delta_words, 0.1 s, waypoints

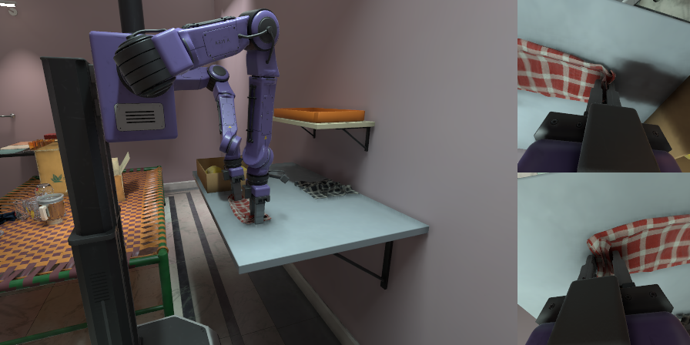R -10 377 837, -3 100 8, -37 -8 93, 33. L -87 374 1025, 9 100 0, -37 4 93, 11. Base. Camera 1191, 0 26 97, 100 1 0

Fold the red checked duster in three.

R left 1 down 1 away 7 tipaway 0 close 7 L down 2 tipleft 1 close 5 B500500500
